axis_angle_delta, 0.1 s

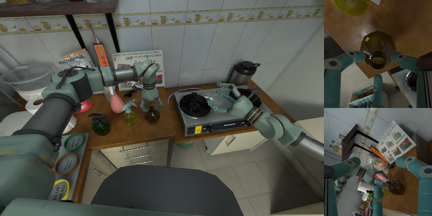R 540 -205 298, 71 71 0, -2 2 -100, 72, tips 0 -44 147, 38 22 147, -38 22 147. L 573 105 139, 0 0 -100, 97 24 0, 53, tips 0 35 147, 30 -18 147, -30 -17 147. Base. Head 5 49. Camera 105 4 673, 65 5 -75, 8 -100 0

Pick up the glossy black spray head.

right position: 0.0 0.0 0.0; rotation: -0.89 -0.34 -0.31 0.1; gripper: 7.3; thumb: 0.0 0.0 0.0; index: 0.0 0.0 0.0; middle: 0.0 0.0 0.0
left position: -0.6 1.7 4.9; gripper: 5.4; thumb: 0.0 0.0 0.0; index: 0.0 0.0 0.0; middle: -0.1 -0.1 0.0
base: 0.0 0.0 0.0
